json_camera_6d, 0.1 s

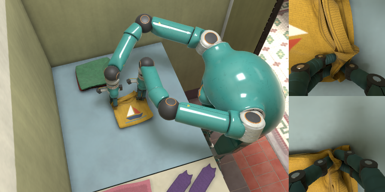R -159 35 1553, -3 60 80, -25 -78 58, 3, tips 0 -13 145, 12 3 147, -12 10 146. L -28 -1 1574, -16 64 75, -14 -76 63, 4, tips 0 11 145, 12 -8 147, -12 -12 145. Base. Camera 1340, -2 -55 -84
{"right": {"position": [-0.159, 0.035, 1.553], "rotation": [-0.969, 0.182, -0.170, -0.247, -0.780, 0.576], "gripper": 0.003, "thumb": [0.000, -0.013, 0.145], "index": [0.012, 0.003, 0.147], "middle": [-0.012, 0.010, 0.146]}, "left": {"position": [-0.028, -0.001, 1.574], "rotation": [-0.977, 0.001, -0.215, -0.139, -0.765, 0.629], "gripper": 0.004, "thumb": [0.000, 0.011, 0.145], "index": [0.012, -0.008, 0.147], "middle": [-0.012, -0.012, 0.145]}, "base": [0.000, 0.000, 0.000]}

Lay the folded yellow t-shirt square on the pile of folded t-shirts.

{"right": {"position": [-0.159, 0.031, 1.548], "rotation": [-0.969, 0.182, -0.170, -0.247, -0.780, 0.576], "gripper": 0.000, "thumb": [0.000, 0.013, 0.131], "index": [0.012, -0.019, 0.135], "middle": [-0.012, -0.008, 0.137]}, "left": {"position": [-0.028, -0.003, 1.571], "rotation": [-0.977, 0.001, -0.215, -0.139, -0.765, 0.629], "gripper": 0.000, "thumb": [0.000, -0.014, 0.131], "index": [0.012, 0.013, 0.136], "middle": [-0.012, 0.006, 0.137]}, "base": [0.000, 0.000, 0.000]}
